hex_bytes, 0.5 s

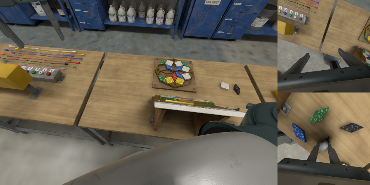R 578 711 188, 0 100 0, 90 0 45, 36. L -359 265 403, 0 100 0, 94 0 34, 128. Base. Head -20 57. Camera 734, 0 84 54, 100 0 0

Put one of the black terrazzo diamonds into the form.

9658815C58057F79D8FF6800800800800800800000800800800800800
